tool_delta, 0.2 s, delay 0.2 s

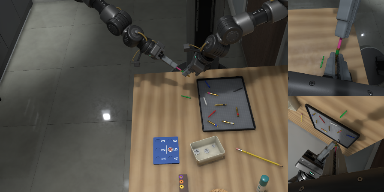R 29 958 989, 76 57 -30, -21 66 72, 3. L 79 985 969, -53 82 21, 37 0 93, 6. Camera 1106, -8 75 65, 99 10 0

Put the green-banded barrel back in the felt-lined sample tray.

R500500500501500488515 L500500500500500500495
